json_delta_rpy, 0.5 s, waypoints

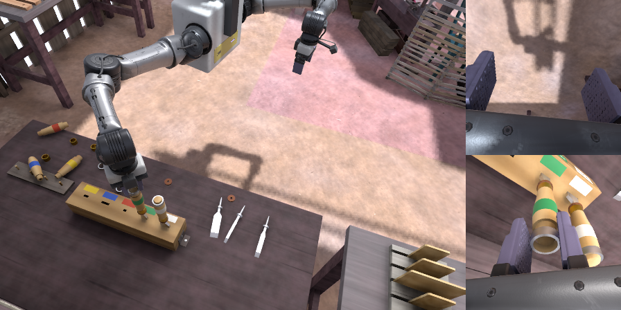R 251 -801 260, 0 0 -100, 57 82 0, 30. L 448 2 276, 0 0 -100, 0 -100 0, 94. Base. Camera 678 -1064 983, -26 56 -79, 87 49 6

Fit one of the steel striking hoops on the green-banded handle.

{"right": {"position": {"x": 0.0, "y": -0.4, "z": -6.7}, "rotation": {"roll": 0.0, "pitch": -0.1, "yaw": 0.0}, "grip": 0.47}, "left": {"position": {"x": -0.1, "y": -0.1, "z": 0.1}}}
